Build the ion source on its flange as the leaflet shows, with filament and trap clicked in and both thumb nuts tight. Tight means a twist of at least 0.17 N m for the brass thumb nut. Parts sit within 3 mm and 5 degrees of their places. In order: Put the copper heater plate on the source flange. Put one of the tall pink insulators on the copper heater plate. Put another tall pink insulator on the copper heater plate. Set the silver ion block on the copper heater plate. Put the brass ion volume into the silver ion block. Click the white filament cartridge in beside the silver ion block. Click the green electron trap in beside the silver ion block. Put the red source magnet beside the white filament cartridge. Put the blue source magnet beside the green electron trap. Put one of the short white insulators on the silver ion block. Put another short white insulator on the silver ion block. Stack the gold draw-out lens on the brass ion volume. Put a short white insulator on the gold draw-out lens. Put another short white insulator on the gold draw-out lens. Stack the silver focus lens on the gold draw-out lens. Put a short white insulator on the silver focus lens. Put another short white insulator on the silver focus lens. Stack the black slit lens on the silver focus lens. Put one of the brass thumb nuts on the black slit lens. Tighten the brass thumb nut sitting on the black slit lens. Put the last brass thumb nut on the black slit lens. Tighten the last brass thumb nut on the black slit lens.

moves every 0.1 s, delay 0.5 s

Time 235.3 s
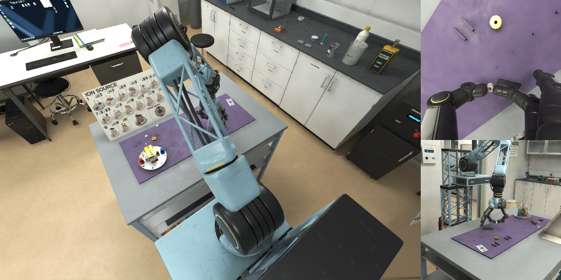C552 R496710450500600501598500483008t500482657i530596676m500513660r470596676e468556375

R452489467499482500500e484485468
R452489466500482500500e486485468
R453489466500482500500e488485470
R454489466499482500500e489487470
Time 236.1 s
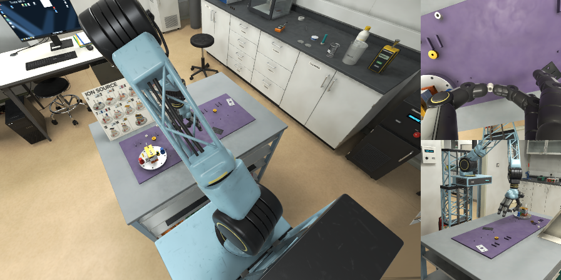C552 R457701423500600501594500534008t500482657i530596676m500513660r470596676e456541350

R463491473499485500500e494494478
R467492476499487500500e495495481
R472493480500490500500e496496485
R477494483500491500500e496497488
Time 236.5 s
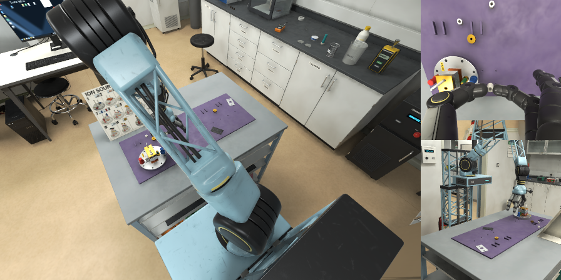C552 R438696409500600500583500556008t500482657i530596676m500513660r470596676e452537338

R483499488499494500500
R489503493499496500500
R495504497
R499501499500499501500
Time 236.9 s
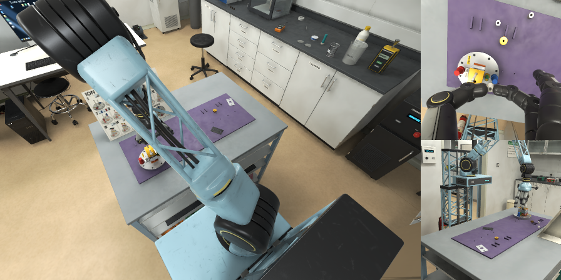C552 R425693400500600500570500571008t500482657i530596676m500513660r470596676e450534330

hold
hold
hold
hold
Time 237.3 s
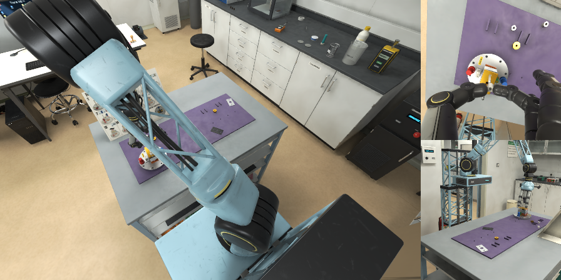C552 R420693396500600500566500575008t500482657i530596676m500513660r470596676e448535328

hold
R500500500
hold
hold
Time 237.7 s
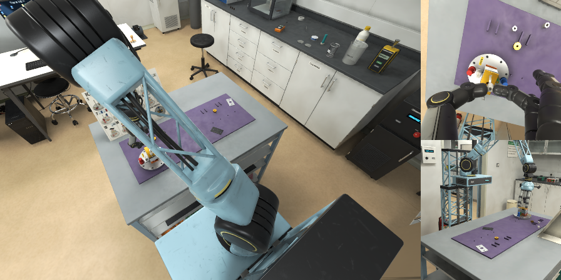C552 R420693396500600500565501576008t500482657i530596676m500513660r470596676e448535328

R500502501499500502500
R499505501497500503500
R501506501
R501505500
R501504498500500501500
R500504500
R501509501
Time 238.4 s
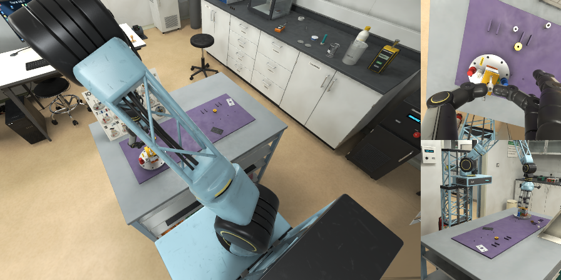C552 R419694396498600498565503576008t500482657i530596676m500513660r470596676e449535330

R500515500
R500518499
R500517500
R500514500
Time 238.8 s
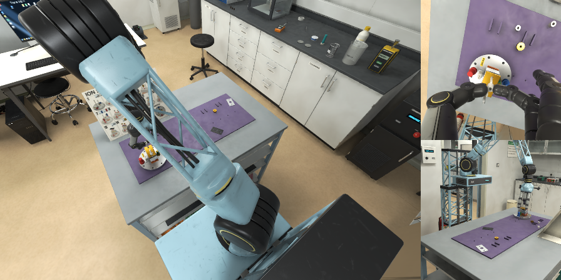C552 R419696396496600497565505576008t500482657i530596676m500513660r470596676e450536332

R500509500t500504498m500495498r500499500
Rt500501499m500498499
Rt500499500m500501500r500501500
Rr500501500
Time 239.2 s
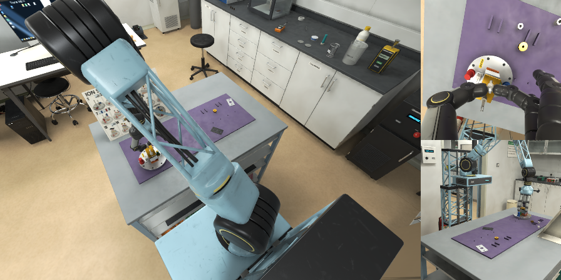C552 R419703396496600497565505576008t500482657i530596676m500513660r470596676e448539335

Rt500499500
Rt500499500m500501500
Rt500496500m500503500
Rt500494500i500510495m500506499r500509495
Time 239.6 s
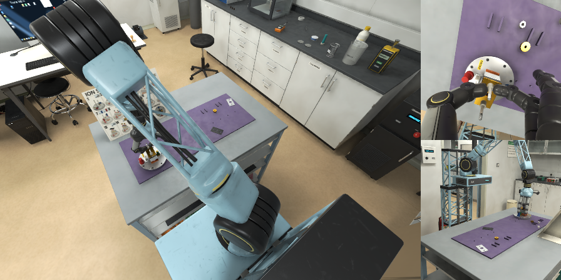C552 R419705396496600497565505576010t500481658i530596676m500515660r470596676e447541337

Rt500496500i500517491m500505500r500517490
Rt500499500i500517490r500520488
Ri500516489r500518488
Ri500513490r500512491
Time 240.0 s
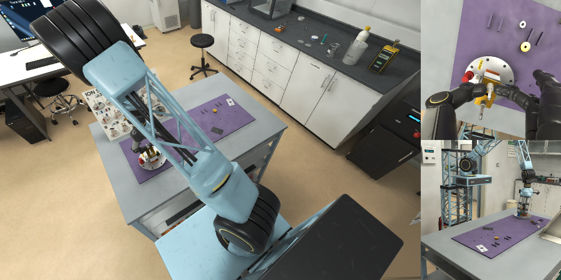C552 R419705396496600497565505576013t500480657i530596676m500516660r470596676e447540337

Rr500507494
Ri500505496
Rr500502498
Ri500501499
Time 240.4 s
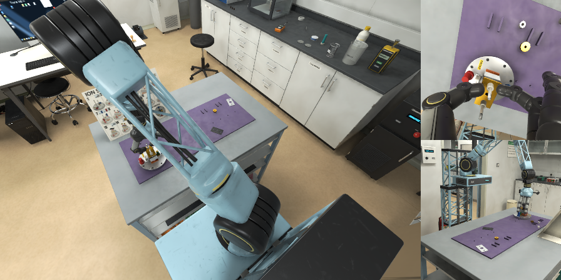C552 R419705396496600497565505576021t500476657i530615665m500521660r470617664e447540337

R500493500r500501499
R500482500
R501471501i500502498
R503465503500499500500i500503497
R507471507500495499500t500497500m500504500
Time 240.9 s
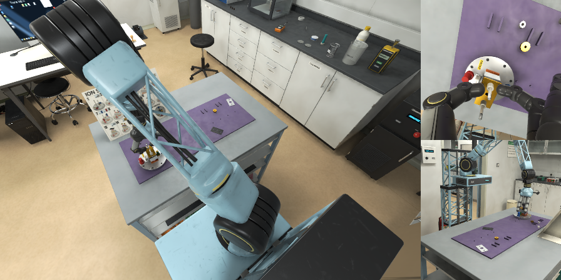C552 R419705396496600497565505576021t500476657i530624657m500521660r470624658e447540337

R513483513500491499500t500493500m500507500
R520497521500487499500t500490501i500504496m500510500
R526503527499483500500t500490501m500509500
R530505530500481500500
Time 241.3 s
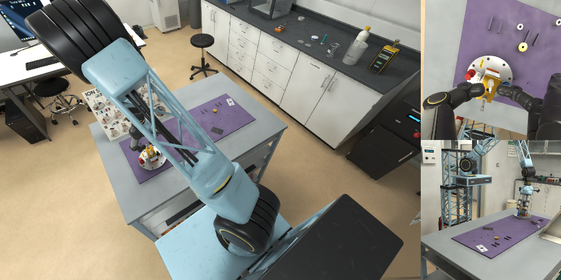C552 R420697396496600497565505576021t500476657i530622659m500521660r470624657e451535332

R530505530500480500500t500497500
R530506529500480500500
R530506530500480500500
R531506531501481500500
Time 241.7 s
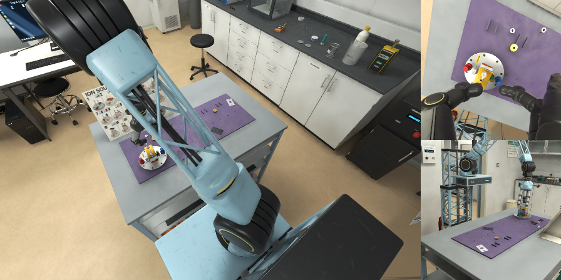C552 R426691402497600497554504584036t500469658i530622659m500529660r470624657e456533337

R531505531501481500500
R530505530500480500500
R531505530500480500500
R531506530501481500500
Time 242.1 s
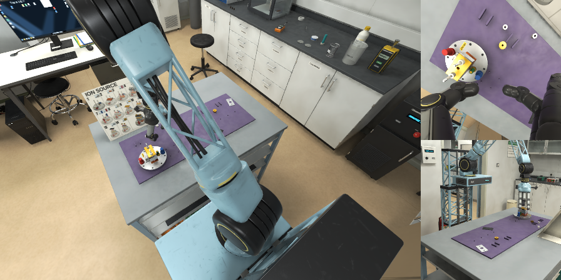C552 R438693414498600496528504596045t500465658i530622659m500533660r470624657e464535348

R531505530501481500500
R530505530501480500500e518509522
R530505531501480500500
R530506530500481500500
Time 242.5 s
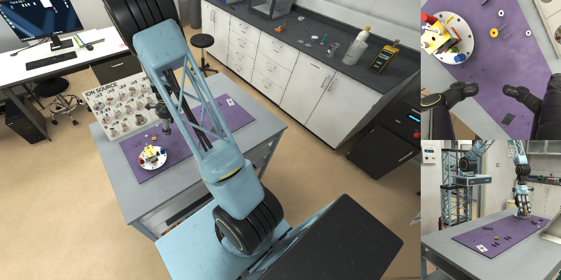C552 R450695426499600496500504600045t500465658i530622659m500533660r470624657e472538359

R531506530500481500500
R531505530501481500500
R530506530501480501500
R530505530501480501500
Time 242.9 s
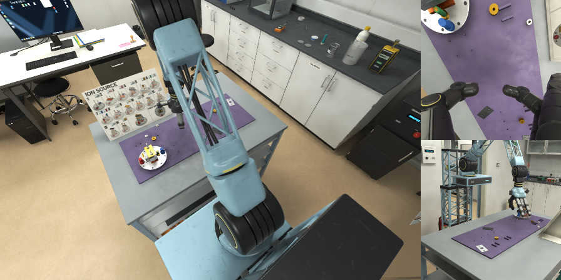C552 R463698439500600497472503596045t500465658i530622659m500533660r470624657e480541368

R530505531501481500500
R530506530501481500500
R530506529500480500500
R531506530500480500500
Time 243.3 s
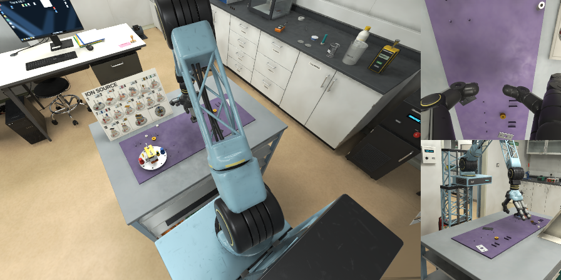C552 R475700450501600497447503585045t500465658i530622659m500533660r470624657e490546377

R531505530501481501500
R530505530501481501500
R531505530501480500500
R530506530501480500500
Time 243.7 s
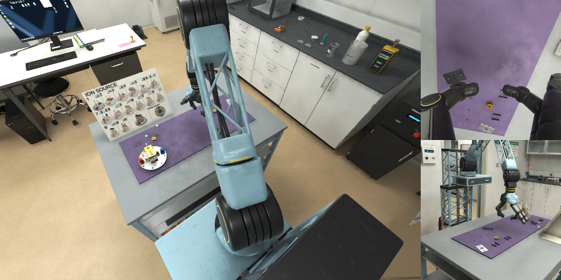C552 R487702463501600498426502567045t500465658i530622659m500533660r470624657e501552385

R529506530501481501500
R531505530500481501500
R531505530500480500500
R530506530501480500500
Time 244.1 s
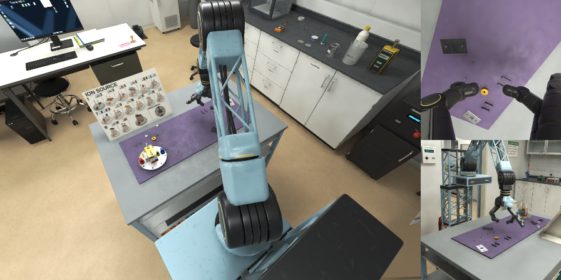C552 R500704475501600499410501544045t500465658i530622659m500533660r470624657e512559392

R529506530501481500500
R530506530501481501500
R529506529500482501500
R526505526501483501500
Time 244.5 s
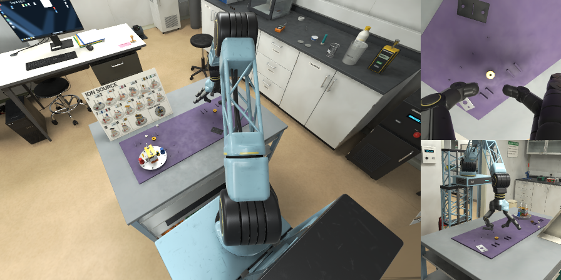C552 R512707487501600499401501517045t500465658i530622659m500533660r470624657e523568397

R523504523501485500500
R519504519501487500500
R516505516500489500500
R512507512501492500500
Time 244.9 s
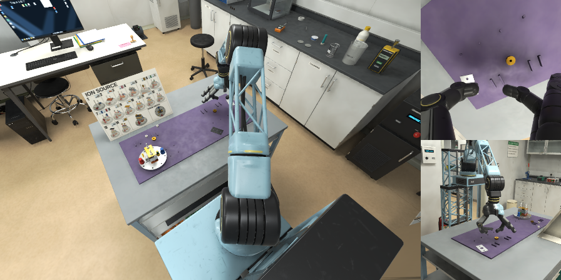C552 R524709499500600499401500489045t500465658i530622659m500533660r470624657e532580402

R507511507501496500500
R503511503
hold
hold
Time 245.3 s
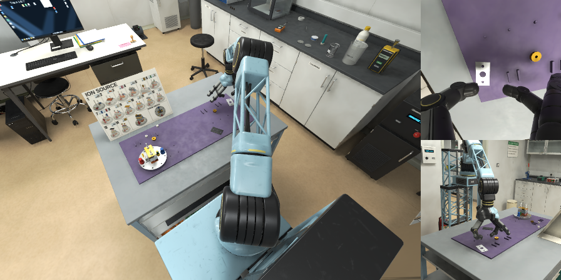C552 R534711508500600499406499467045t500465658i530622659m500533660r470624657e538590405

hold
hold
hold
R500509498500502500500
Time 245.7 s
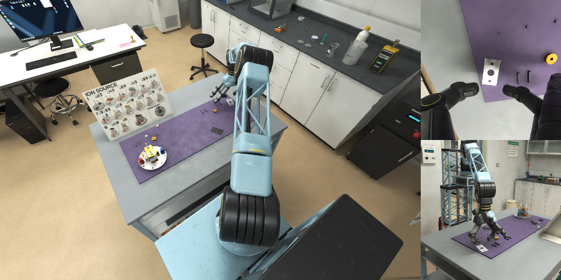C552 R536715510499600500407499463045t500465658i530622659m500533660r470624657e539595407

R500517496500505500500
R499524495500506500500
R500522496500505500500
R500518497
